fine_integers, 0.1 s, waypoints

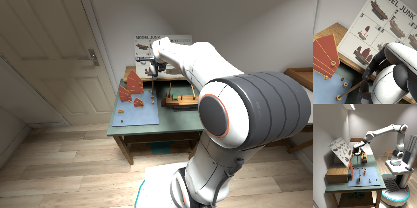R 670 71 207, 9 6 -99, 99 -8 8, 0, tips 25 53 154, 26 77 156, 9 64 89, -15 61 80, -31 59 74. Base. Head -8 47. Camera 20 145 648, 67 -10 -73, -14 -99 0
67045,7109,20722,22890,21180,1590,0,2452,5297,15432,2636,7705,15637,940,6409,8926,-1450,6123,7983,-3083,5854,7356,0,0,0,-1398,8215

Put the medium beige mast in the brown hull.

67025,7115,20670,22895,21159,1583,0,2542,5857,15182,2730,7201,15364,940,6352,9011,-1501,6178,7947,-2998,5837,7410,1,-17,0,-1391,8096
